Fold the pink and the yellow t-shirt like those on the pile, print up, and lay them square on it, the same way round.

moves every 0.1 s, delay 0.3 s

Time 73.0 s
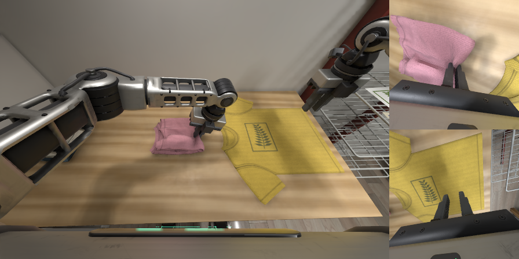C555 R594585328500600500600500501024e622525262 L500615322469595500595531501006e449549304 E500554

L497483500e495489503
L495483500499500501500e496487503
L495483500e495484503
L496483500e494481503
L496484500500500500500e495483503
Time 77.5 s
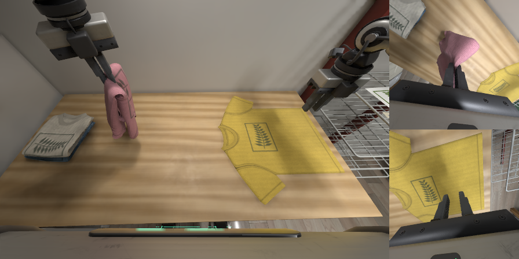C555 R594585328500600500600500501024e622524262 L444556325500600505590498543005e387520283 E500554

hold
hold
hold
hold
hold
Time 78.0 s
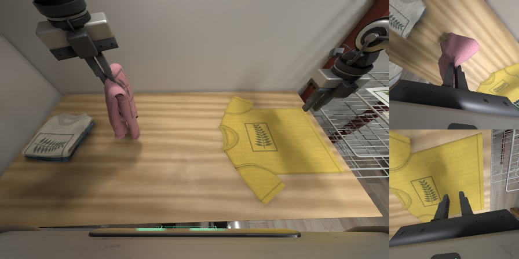C555 R594585328500600500600500501024e621524261 L444556325500600505590498544005e387520283 E500554

hold
hold
hold
hold
hold
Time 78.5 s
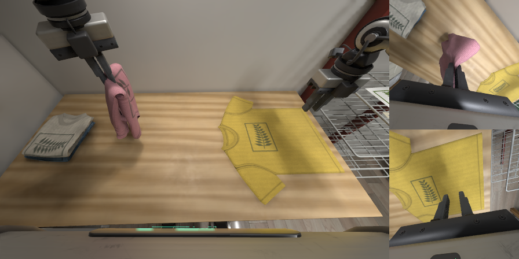C555 R594585328500600500600500501024e622524262 L444556325500600505590498544005e387520283 E500554

hold
hold
hold
hold
hold
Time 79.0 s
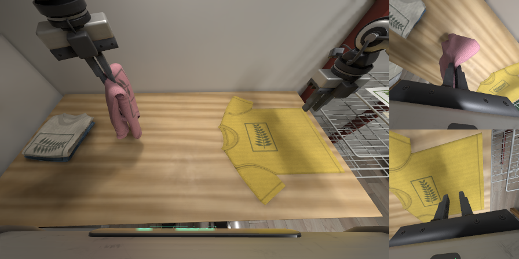C555 R594585328500600500600500501024e622524262 L444556325500600505590498544005e387520283 E500554

hold
hold
hold
hold
hold
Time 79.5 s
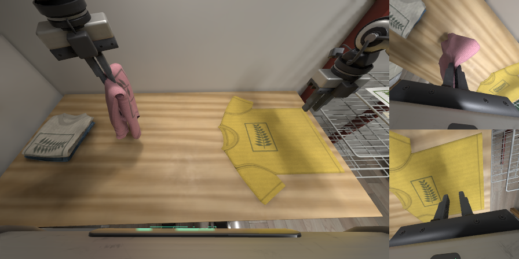C555 R594585328500600500600500501024e622524262 L444556325500600505590498544005e387520283 E500554

hold
hold
hold
L490499502501496499500e495496493
L480499504502492499500
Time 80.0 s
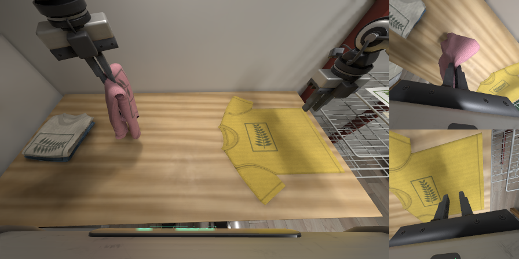C555 R594585328500600500600500501024e622524262 L444556325500600505590498544005e387520283 E500554

L477498504502490499500
L477498504502490499500
L478498504502490499500
L477498504502490499500
L477498505503490499500
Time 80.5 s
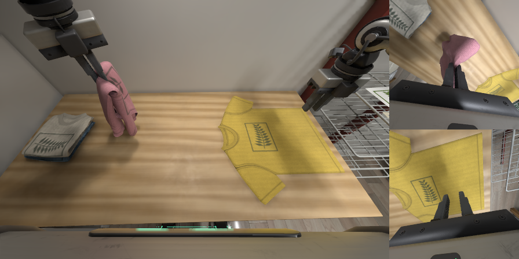C555 R594585328500600500600500501024e622524262 L438555327501600507585496552005e384520278 E500554

L477499505503490499500
L478499504502490499500
L478498504502490499500
L477498505502489499500
L477498505502490499500
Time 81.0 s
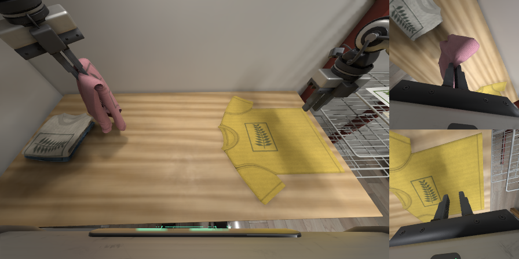C555 R594585328500600500600500501024e622524262 L426554329501599512575492566005e378521271 E500554

L477498504503490500500
L478498504503490499500
L478499504503490498500
L477500505503490498500
L477500505503490498500
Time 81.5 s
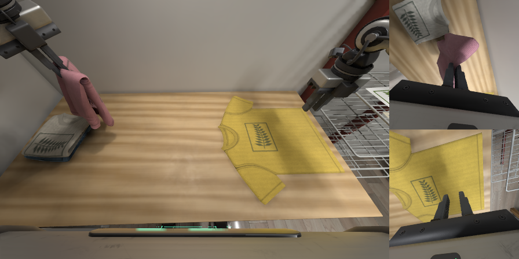C555 R594585328500600500600500501024e622524261 L412553332500599516559487580005e375522265 E500554

L478500505503490498500
L478500504503490498504
L477500504503489498500
L477500505504489498500
L478500505504490498500
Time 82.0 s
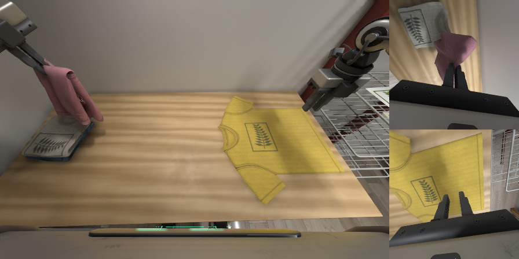C555 R594585328500600500600500501024e622524262 L400553334500598522542480588005e373524260 E500554

L478499505503490498500
L477499505503490497500
L477501503503491497500
L477502502504491498500
L477502502504492498500
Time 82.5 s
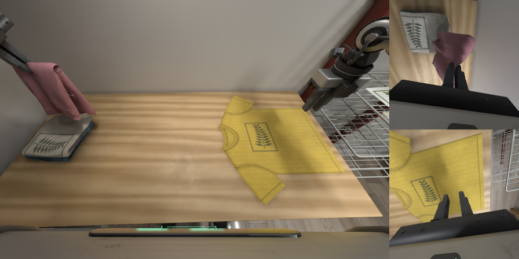C555 R594585328500600500600500501024e622524262 L387553337500596528523473593005e371525256 E500554

L478502502503493498500
L487501501502495499500
L496500500
hold
hold
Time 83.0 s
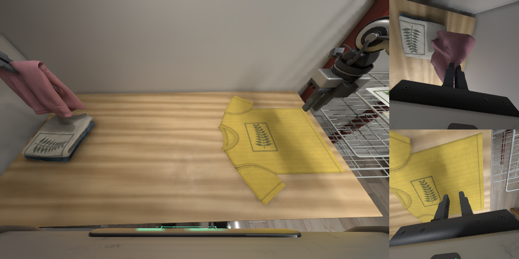C555 R594585328500600500600500501024e622524262 L375554338500594534507467594004e370526252 E500554

hold
L500500500500500499500
hold
hold
hold
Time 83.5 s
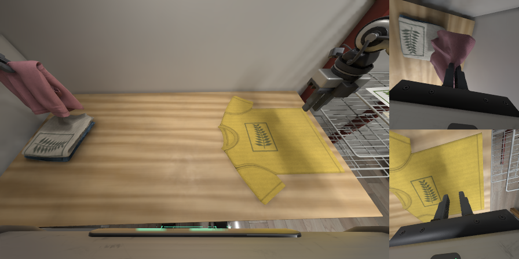C555 R594585328500600500600500501024e622524261 L374554338499594534505466594004e370526251 E500554

hold
hold
hold
hold
hold
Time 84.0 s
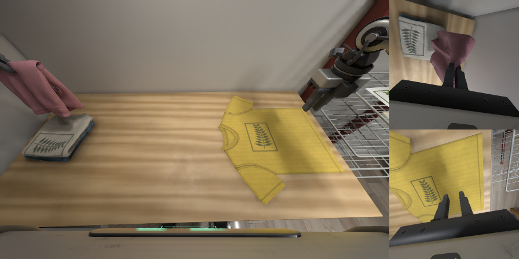C555 R594585328500600500600500501024e622524262 L374554339500594534505466594004e370526251 E500554

hold
hold
hold
hold
hold
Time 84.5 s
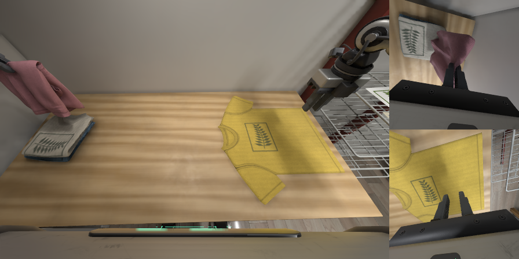C555 R594585328500600500600500501024e622524262 L374554339500594534505466594004e370526251 E500554

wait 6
E501500
E515495
E544484
E577472
E604463
E616459
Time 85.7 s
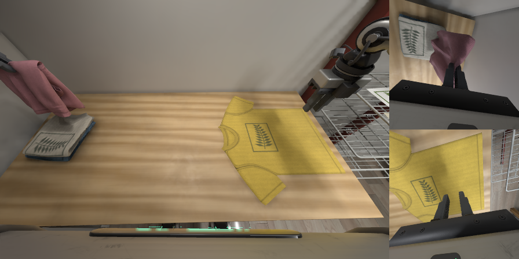C554 R595585327500600500600500500024e622524260 L375554340500594534506466594004e370526253 E501554

E609461
E584470
hold
hold
hold
